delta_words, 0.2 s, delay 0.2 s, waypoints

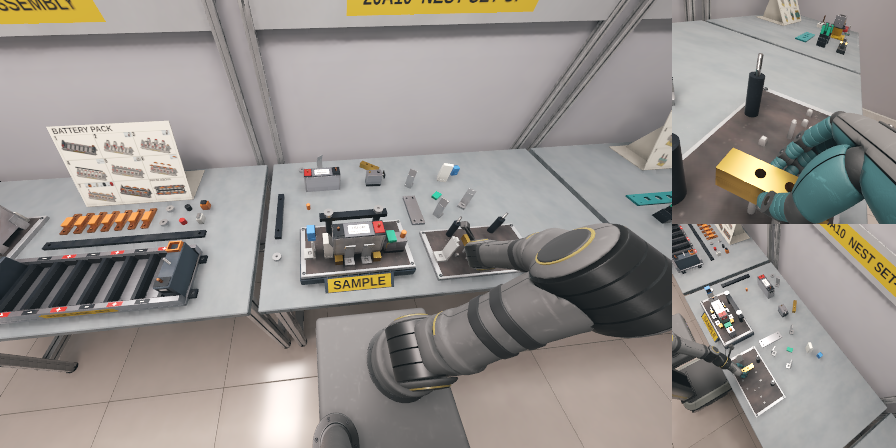R 442 617 379, -3 86 51, 100 -1 9, 18, tips 12 24 104, 17 54 106, 3 55 105. Base. Head -6 53. Camera 691, 0 80 61, 100 0 0

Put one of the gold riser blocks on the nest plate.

R down 9 tipnear 1 ccw 1 tipleft 1 close 15t503522492i500485495m500491497 B500500500 E501500
